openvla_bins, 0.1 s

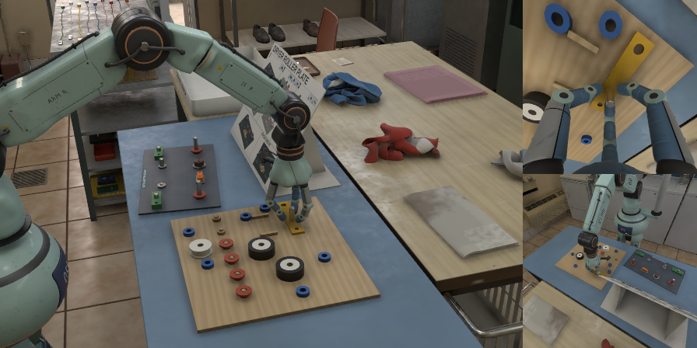R 69 90 1510, 4 88 47, 97 -16 20, 25, tips 0 -21 147, 18 10 147, -18 10 147. Base. Camera 1685, -4 -88 -47

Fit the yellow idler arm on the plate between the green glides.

128 130 129 128 128 128 45 128 128 128 128 128 128 128 128 128 128 128 128
